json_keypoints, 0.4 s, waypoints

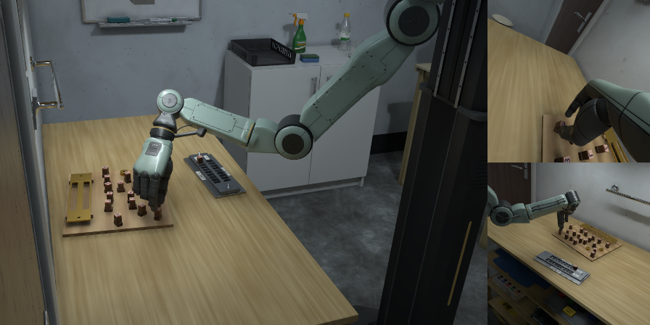R 664 -119 62, 3 4 -100, 54 84 5, 10, tips 19 35 149, 21 77 150, 8 53 90, -13 48 79. Base. Camera 795 1110 774, -26 -86 -43, -96 26 4
{"arm": {"points": [660.9, -124.0, 182.1, 655.9, -131.7, 61.5, 672.4, -106.2, 63.1], "thumb": [19.0, 35.4, 148.8], "index": [20.8, 77.0, 150.2], "middle": [7.8, 52.7, 89.5], "ring": [-13.3, 48.2, 79.4]}, "base": [0.0, 0.0, 0.000]}

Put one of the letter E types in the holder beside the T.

{"arm": {"points": [658.9, -126.6, 163.7, 655.4, -133.3, 43.0, 671.6, -108.2, 44.9], "thumb": [19.2, 35.2, 148.8], "index": [20.1, 77.6, 150.1], "middle": [7.7, 52.7, 89.7], "ring": [-13.3, 48.2, 79.5]}}
